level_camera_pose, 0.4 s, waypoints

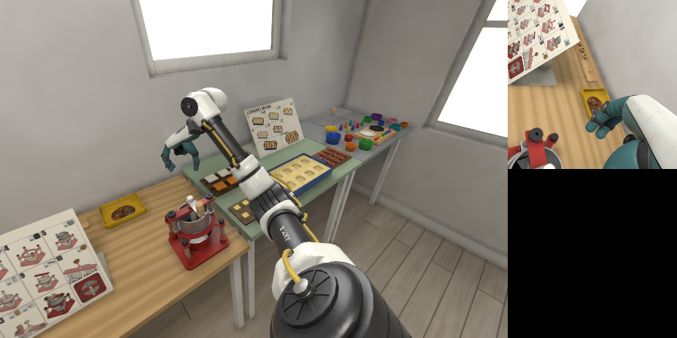R -217 374 567, 0 100 0, -100 0 8, 60, tips 15 9 124, 24 84 125, 7 85 125, -10 40 66, -21 39 59. Base. Camera 746, 0 56 83, 100 0 0
R446594392500600500400500508060t500500500i500500500m500500500r500500500l500500500 B500500500

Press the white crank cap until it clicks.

done
